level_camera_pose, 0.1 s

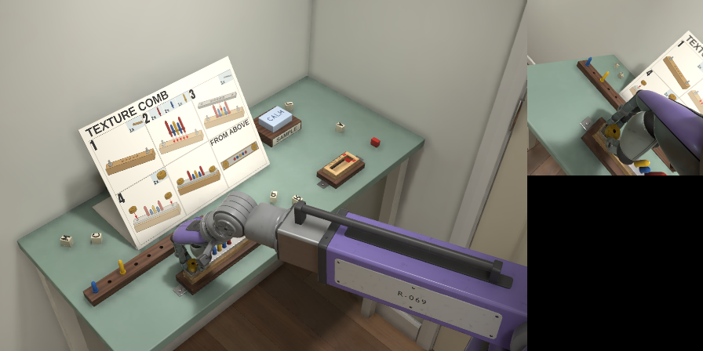R -150 973 781, 0 100 0, -84 0 54, 18, tips 10 29 121, 23 60 122, 5 64 122, -8 28 65, -17 31 57. Base. Camera 1030, 0 68 74, 100 0 0
R463743445500600500416500554018t500500500i500500500m500500500r500500500l500500500 B500500500

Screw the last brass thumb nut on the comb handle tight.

R463743445500600500419500558004t512531486i497485496m500484493r500500499
